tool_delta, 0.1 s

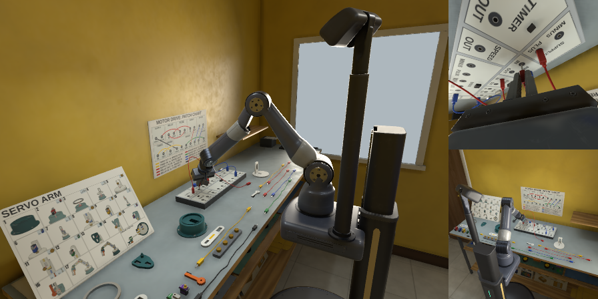R -143 533 1243, -28 80 54, -89 0 -45, 11. Base. Camera 606, -1 27 96, 100 3 0

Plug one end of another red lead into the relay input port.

R500500505500500500489 B500500500
